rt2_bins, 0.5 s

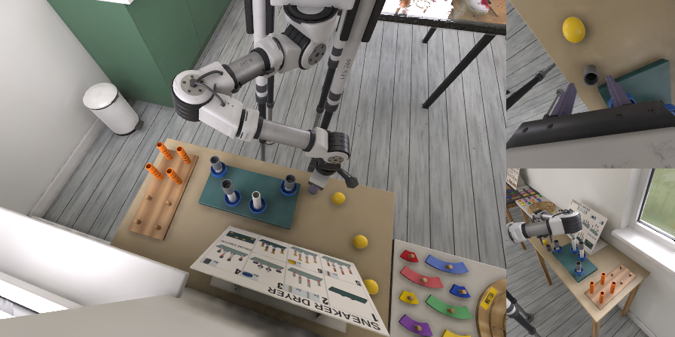R 529 112 83, 0 0 -100, 94 -34 0, 56. Base. Camera 853 -4 815, -41 -13 -90, -19 98 -6

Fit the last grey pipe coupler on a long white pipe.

0 128 126 87 128 128 128 174 128 128 128
